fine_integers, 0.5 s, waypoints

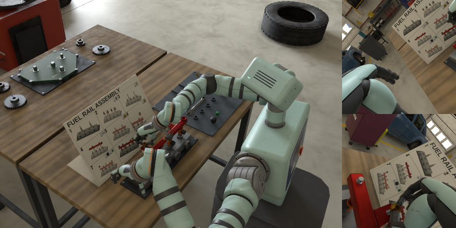R 484 153 149, 6 0 -100, 90 43 5, 5, tips 15 26 90, 15 50 91, 5 38 54. L 359 425 273, 0 0 -100, -100 0 0, 81, tips 13 10 103, 18 -89 104, 3 -89 105. Base. Camera -67 970 1170, 35 -67 -66, -87 -49 3
48386,15252,14851,16548,26147,481,543,1490,2597,9014,1549,5031,9145,542,3769,5438,35921,42468,27292,22190,-22204,-3,8060,1266,1029,10332,1784,-8899,10428,344,-8948,10526,0,0,0

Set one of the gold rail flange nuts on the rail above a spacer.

48418,15274,13934,16557,26141,485,0,1540,2962,8897,1604,4698,8974,543,3771,5429,35917,42463,27295,22185,-22199,-6,8060,1266,1029,10332,1784,-8899,10428,343,-8947,10526,-3,4,1
